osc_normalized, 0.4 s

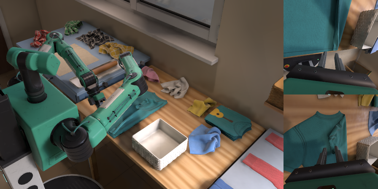R 661 39 84, 0 -51 -86, 1 -86 51, 26. L 373 4 87, 0 -56 -83, 0 -83 56, 26. Base. Camera -238 -954 1114, 53 57 -62, 73 -68 0

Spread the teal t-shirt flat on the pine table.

[-0.099, -0.015, 0.156, 0.281, -0.004, -0.010, 0.52, 0.112, 0.353, 0.170, 0.291, -0.001, 0.008, 0.52, 0.000, 0.000, 0.000]
